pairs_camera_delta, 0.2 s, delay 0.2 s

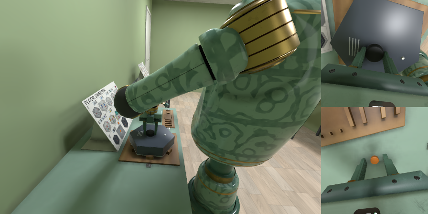R -47 95 1069, -5 92 39, -4 39 -92, 44. L -54 133 776, -6 93 37, 100 7 -1, 44. Base. Camera 512, 6 -92 -38

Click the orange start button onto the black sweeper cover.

R: position x=+0 y=+0 z=+0 | L: position x=-1 y=+2 z=+1 grip=-10 | base forward=+0 left=+0 turn_left=+0.0
